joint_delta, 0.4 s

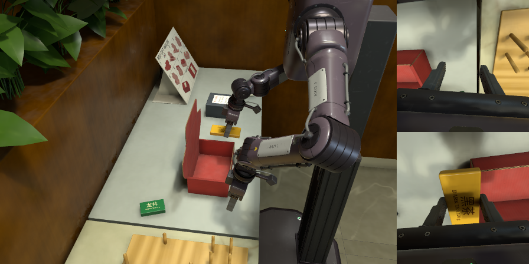R joints -24 18 -32 109 17 -69 22, 312 -127 126, 22 -1 -98, 5 100 0, 57. L joints -4 74 -55 118 -23 -38 87, 260 274 140, 21 -7 -98, 18 98 -3, 60. Torso joints 901. Base. Camera 240 1082 1027, 13 -79 -60, -99 -15 -2

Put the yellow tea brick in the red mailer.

R641458355408576459526489 L498501499503504498499500 B500500500
